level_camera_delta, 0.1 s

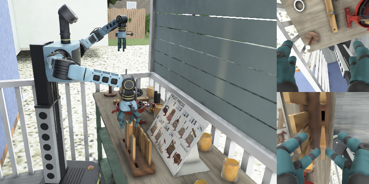R -40 558 1063, 0 100 0, -95 0 -31, 57, tips 19 -37 131, 19 36 131, -19 12 129, -19 -12 129. L -124 305 1860, 0 100 0, -3 0 -100, 112, tips 19 66 131, 19 -66 131, -19 -66 131, -19 66 131. Base. Camera 742, 1 34 94, 100 -2 0

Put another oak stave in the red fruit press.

R498454521500480500499t500500500i500500500m500492497r500507497 L500500500 B500500500
